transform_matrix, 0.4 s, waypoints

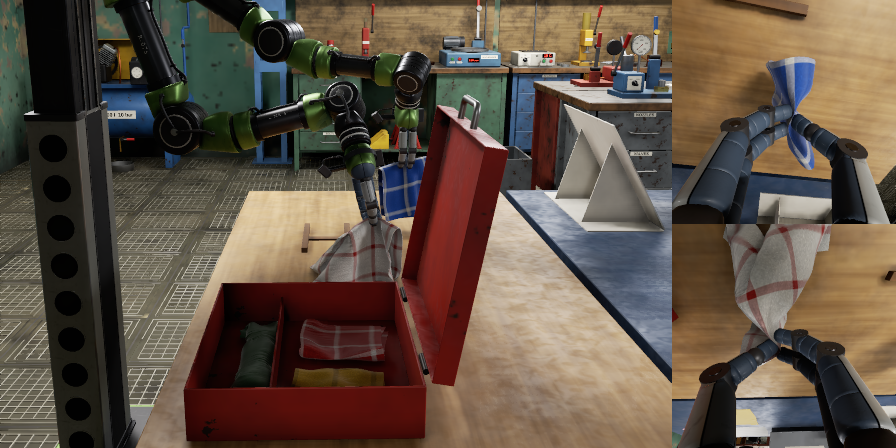R 588 -337 132, 21 2 -98, -9 100 0, 0, tips 0 -15 143, 12 -2 144, -12 -3 144. L 686 34 170, 0 0 -100, -7 100 0, 0, tips 0 16 144, 12 0 144, -12 1 145. Base. Camera 517 -1877 545, 0 96 -27, 100 0 0
right matrix: -0.974 -0.091 0.209 0.588 -0.090 0.996 0.018 -0.337 -0.210 -0.001 -0.978 0.132; gripper: 0.000; thumb: 0.000 -0.015 0.143; index: 0.012 -0.002 0.144; middle: -0.012 -0.003 0.144
left matrix: -0.998 -0.068 -0.002 0.686 -0.068 0.998 0.002 0.034 0.002 0.002 -1.000 0.170; gripper: 0.000; thumb: 0.000 0.016 0.144; index: 0.012 0.000 0.144; middle: -0.012 0.001 0.145
base: 0.000 0.000 0.000

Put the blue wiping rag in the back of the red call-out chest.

right matrix: -0.932 -0.073 0.356 0.661 -0.068 0.997 0.027 -0.333 -0.357 0.001 -0.934 0.074; thumb: 0.000 -0.005 0.139; index: 0.012 -0.009 0.141; middle: -0.012 -0.009 0.140
left thumb: 0.000 0.004 0.139; index: 0.012 0.007 0.141; middle: -0.012 0.010 0.141
